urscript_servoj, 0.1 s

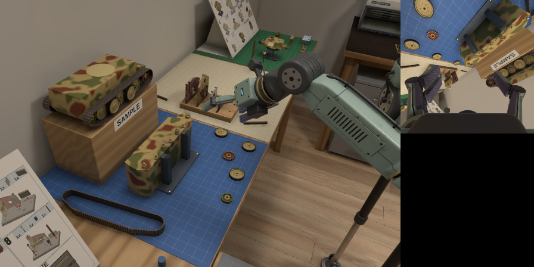R joints -96 90 66 123 -103 -66 -149, 680 147 207, 62 -33 -72, 74 56 37, 106. Torso joints 621. Base. Camera 589 814 667, 17 -76 -63, -97 -25 4
servoj([-1.6765, 1.5663, 1.1476, 2.1456, -1.7934, -1.1516, -2.5960])
rq_move(30)
set_torso([0.621])
set_base([0.000, 0.000, 0.0000])

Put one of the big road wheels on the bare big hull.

servoj([-1.6521, 1.5942, 1.1894, 2.1223, -1.8233, -1.2385, -2.5554])
rq_move(115)
